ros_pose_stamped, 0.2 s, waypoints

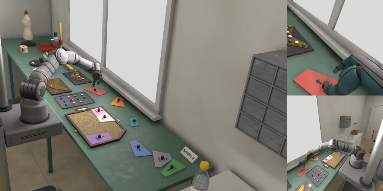R 583 361 814, -14 33 -93, 92 39 0, 22, tips 13 15 104, 12 64 105, 6 37 62. Base. Camera -314 -1453 1739, 53 73 -44, 83 -55 9
pose: {position: {x: 0.5825, y: 0.3607, z: 0.8138}, orientation: {x: -0.544, y: -0.819, z: -0.102, w: 0.154}}
gripper: {position: 0.0222}
thumb: {thumb_x: 0.0126, thumb_y: 0.0153, thumb_z: 0.1042}
index: {index_x: 0.0124, index_y: 0.0635, index_z: 0.1049}
middle: {middle_x: 0.0056, middle_y: 0.0368, middle_z: 0.0620}
base: {forward: 0.0000, left: 0.0000, turn_left: 0.000}

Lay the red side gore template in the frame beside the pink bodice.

pose: {position: {x: 0.5823, y: 0.3607, z: 0.7980}, orientation: {x: -0.544, y: -0.819, z: -0.103, w: 0.154}}
gripper: {position: 0.0226}
thumb: {thumb_x: 0.0127, thumb_y: 0.0150, thumb_z: 0.1042}
index: {index_x: 0.0123, index_y: 0.0636, index_z: 0.1049}
middle: {middle_x: 0.0056, middle_y: 0.0368, middle_z: 0.0621}
base: {forward: 0.0000, left: -0.0001, turn_left: 0.000}
